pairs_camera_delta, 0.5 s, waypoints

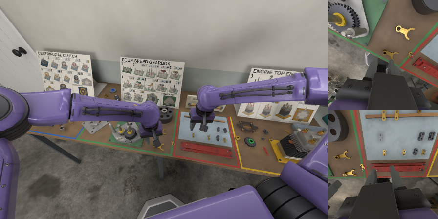R 160 87 596, -1 64 76, 100 1 0, 40. L -58 151 597, -1 66 75, 99 -12 12, 32. Base. Camera 633, 0 -66 -75

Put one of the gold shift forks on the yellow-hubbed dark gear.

R: position x=+81 y=+11 z=+2 rotation rx=-0.7 ry=+1.1 rz=+0.4 | L: position x=+5 y=+6 z=+11 rotation rx=+0.5 ry=+0.1 rz=-0.6
